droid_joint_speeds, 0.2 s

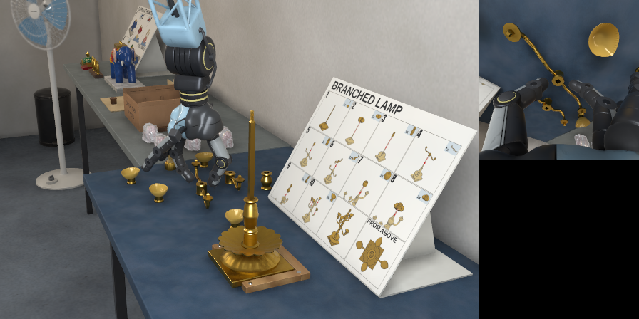R joints -15 53 14 100 -24 23 -84, 690 318 45, 9 8 -99, -64 77 0, 39, tips 0 -32 176, 30 125 157, 0 30 178, -30 125 157. Torso joints 574. Base. Camera 293 -820 522, 37 86 -34, 92 -39 1

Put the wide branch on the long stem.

[-0.03, 0.10, -0.04, -0.04, -0.03, -0.07, 0.03, 0.89, 0.000, 0.037, 0.003, 0.000, 0.000, 0.000, 0.000, -0.038, 0.000, 0.000, 0.000, 0.000, 0.000, 0.000, 0.000, 0.00]
